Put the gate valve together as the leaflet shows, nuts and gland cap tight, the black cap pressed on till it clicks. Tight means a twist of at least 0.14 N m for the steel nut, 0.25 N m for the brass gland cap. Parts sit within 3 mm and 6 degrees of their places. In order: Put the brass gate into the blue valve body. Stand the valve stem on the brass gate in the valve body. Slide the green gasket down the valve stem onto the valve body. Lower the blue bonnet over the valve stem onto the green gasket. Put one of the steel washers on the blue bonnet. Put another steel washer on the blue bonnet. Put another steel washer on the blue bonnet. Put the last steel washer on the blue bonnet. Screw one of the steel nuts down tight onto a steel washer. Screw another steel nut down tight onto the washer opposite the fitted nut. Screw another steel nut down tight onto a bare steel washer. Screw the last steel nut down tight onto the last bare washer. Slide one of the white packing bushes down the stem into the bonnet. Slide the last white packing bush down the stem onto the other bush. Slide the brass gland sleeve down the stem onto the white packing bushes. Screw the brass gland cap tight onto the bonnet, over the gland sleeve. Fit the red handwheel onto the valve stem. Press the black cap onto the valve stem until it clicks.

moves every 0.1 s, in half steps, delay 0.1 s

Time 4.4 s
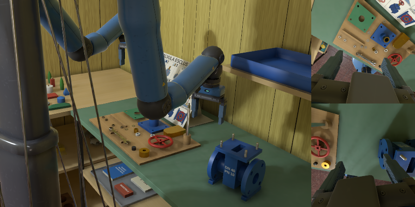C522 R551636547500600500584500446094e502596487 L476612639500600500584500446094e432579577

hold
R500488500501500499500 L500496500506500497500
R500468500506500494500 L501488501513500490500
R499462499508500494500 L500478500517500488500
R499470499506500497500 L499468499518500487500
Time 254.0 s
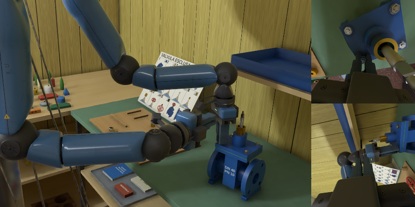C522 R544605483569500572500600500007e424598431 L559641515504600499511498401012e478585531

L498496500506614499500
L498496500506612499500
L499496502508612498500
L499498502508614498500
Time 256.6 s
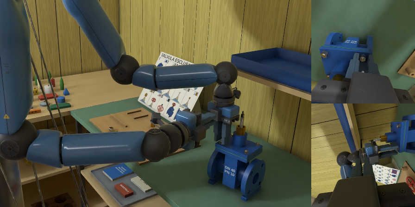C522 R543605483569500572500600500007e424598431 L558641515504600499435503576021e478585531

L463484557500486500500
L443510586500478500500
L434528599500472502500
L432536599500470502507
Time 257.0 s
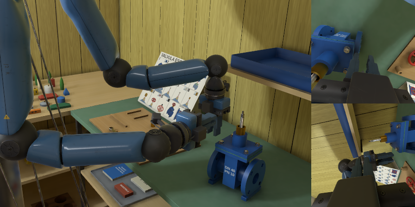C522 R543605482569500572500600500007e424598431 L551638527504600500428503569021e469590536

L434540599500470502500
L435542596500468502500
L435542594500466502500
L433542597500466502500
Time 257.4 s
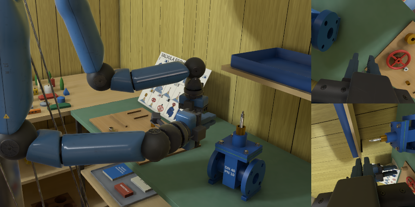C522 R543605483569500572500600500007e424598431 L534648551503600500412502548028e452596543

L433542597500466502500
L435544596500466502500
L437544596500466502500
L437546596500468502500
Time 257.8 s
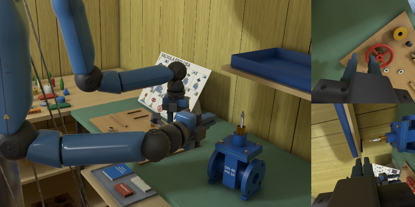C522 R543605483569500572500600500007e424598431 L520658572501600500403501523028e444597545

L438546592500472502500
L443544586502474501500
L452538574502480501500
L461530559502484501500
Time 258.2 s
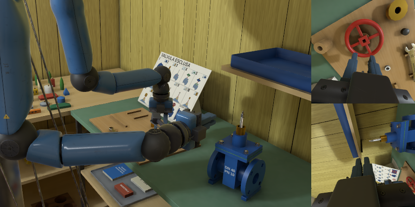C522 R543605483569500572500600500007e424598431 L507667592500600499400500502028e442597547

L473520542502490501500
L483512525500494500500
L492506510
L499500502
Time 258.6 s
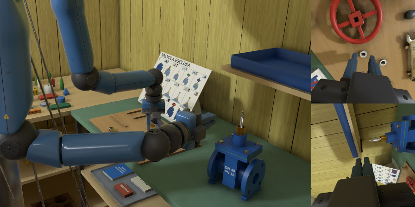C522 R543605483569500572500600500007e424598431 L502671600500600499400500495028e442597549

hold
hold
L500512502
L502524501
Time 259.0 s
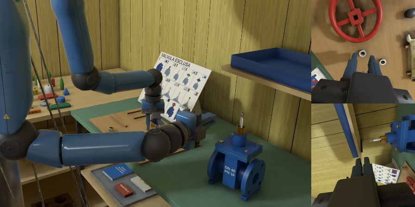C522 R543605483569500572500600500007e424598431 L501672600500600500400500495028e442597549

L502528501
L500526500
L498522500
L500516500502500500488
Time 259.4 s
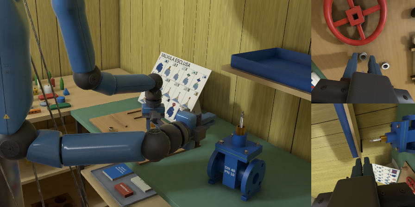C522 R543605483569500572500600500007e424598431 L502678600500600499400500495028e444597550

L500508500
hold
hold
L500496498
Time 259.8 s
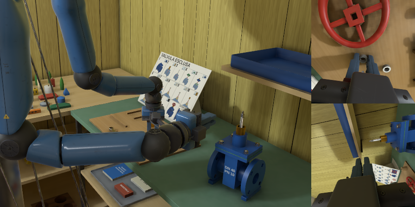C522 R543605483569500572500600500007e424598431 L502680600500600500400500495019e444597550

L503476495
L508452490500500500496
L525434469
L544424446
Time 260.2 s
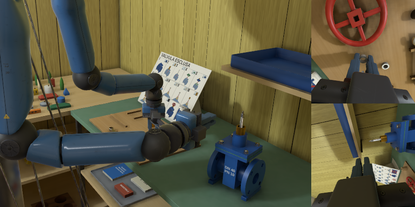C522 R543605483569500572500600500007e424598431 L503674599500600501400500495019e443597549

L557424430
L562428425498498500500
L565430422
L567432420498498500500
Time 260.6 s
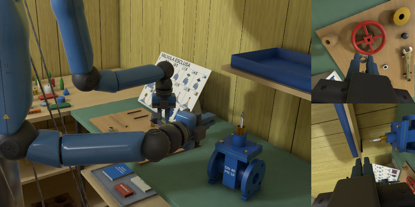C522 R543605483569500572500600500007e424598431 L516656583500600501400500494019e445597546

L567434420
L567434420498498500500
L567432420
L567432420
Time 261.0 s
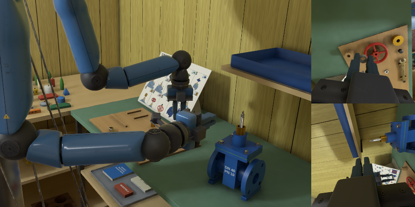C522 R543605483569500572500600500007e424598431 L530641566500600501400500493019e455595545

L569432419500498498500
L569434419499498496500
L569434421498498492500
L569434421499498486500
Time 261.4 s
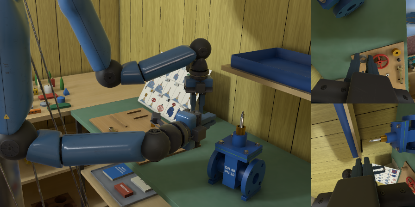C522 R543605483569500572500600500007e424598431 L545627548502600501400502491019e469590542

L568436417497498486500
L568440417
L568450417498498500500
L565462420499498504500
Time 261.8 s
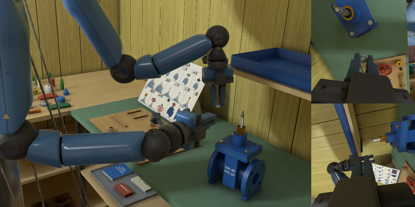C522 R543605483569500572500600500007e424598431 L558614532509600500401509490019e479585537

L555478431500500508500
L542490444500500510500
L528498462500500508500
L517502477499500504500
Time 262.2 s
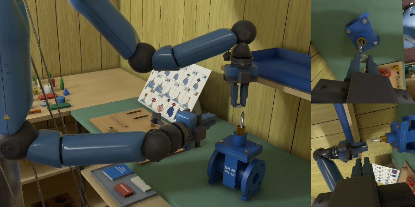C522 R543605483569500572500600500007e424598431 L571609516502600500401502489019e494573529

L508502490
L501500498500500500500
hold
hold
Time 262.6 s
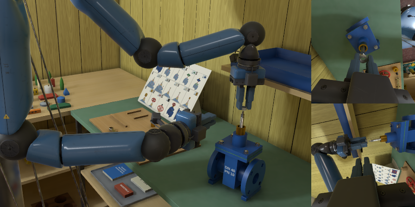C522 R543605483569500572500600500007e424598431 L573610513500600500401500489019e497570528

hold
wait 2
L500500502
hold
L500500500
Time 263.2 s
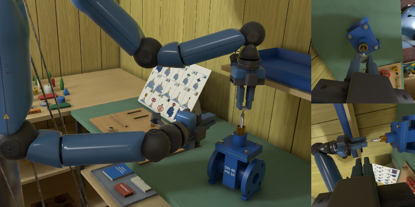C522 R543605483569500572500600500007e424598431 L573610513500600500401500489019e497570528

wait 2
L498512500
L496524501
L499526502
L500520502
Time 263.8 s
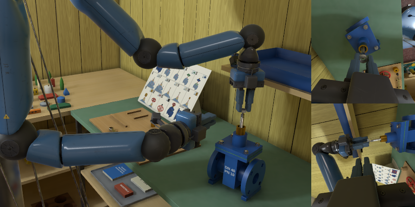C522 R543605483569500572500600500007e424598431 L573613514500600500401500489019e496571528

L500518500
L498520500
L498524500
L500528500
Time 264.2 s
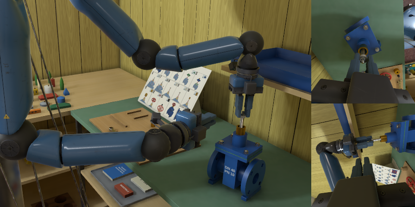C522 R543605483569500572500600500007e424598431 L573617514500600500401500489019e495571528

L500528500
L500524500
L500514500
hold
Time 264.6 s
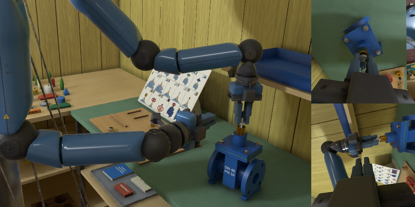C522 R543605483569500572500600500007e424598431 L573624514500600500401500489019e494572528

hold
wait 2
L498500500
L498504500
L498506500
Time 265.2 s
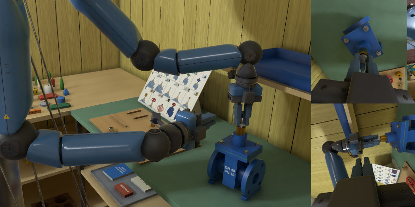C522 R543605483569500572500600500007e424598431 L573624514500600500401500489019e494572528

L498506499
L500504498
L500502500
hold
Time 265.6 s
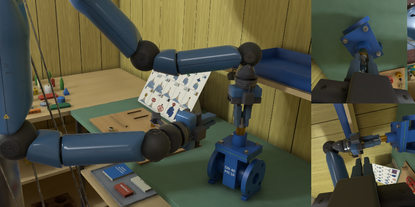C522 R543605483569500572500600500007e424598431 L573625514500600500401500489019e494572528

hold
L500504500
hold
L498504500
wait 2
L500504498
hold
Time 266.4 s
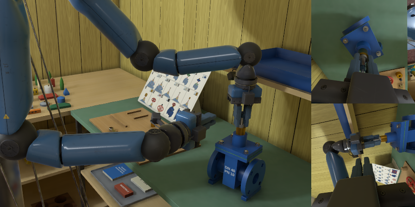C522 R543605483569500572500600500007e424598431 L573625514500600500401500489019e494572528

hold
L502504500
L502504501
hold
L500504502
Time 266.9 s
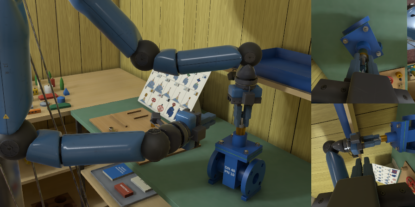C522 R543605483569500572500600500007e424598431 L573625514500600500401500489019e494572528

L499504502
hold
hold
L498504500
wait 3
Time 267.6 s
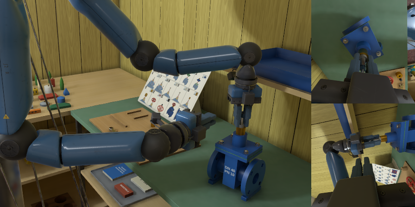C522 R543605483569500572500600500007e424598431 L573625514500600500401500489019e494572528

hold
L499504502
hold
L496504501
L498504499
hold
L501504498
hold
